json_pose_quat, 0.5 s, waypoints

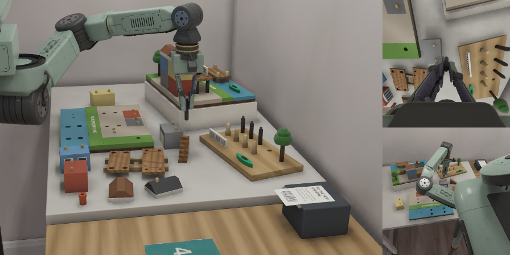R 669 122 130, 1 1 -100, 100 -2 1, 11. Base. Camera 337 -1395 645, 21 91 -36, 98 -22 2
{"arm": {"position": [0.669, 0.122, 0.130], "rotation": [0.000, 0.715, 0.699, 0.006], "gripper": 0.011}, "base": [0.000, 0.000, 0.000]}

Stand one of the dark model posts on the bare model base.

{"arm": {"position": [0.494, 0.230, 0.130], "rotation": [0.000, 0.712, 0.702, 0.002], "gripper": 0.007}}
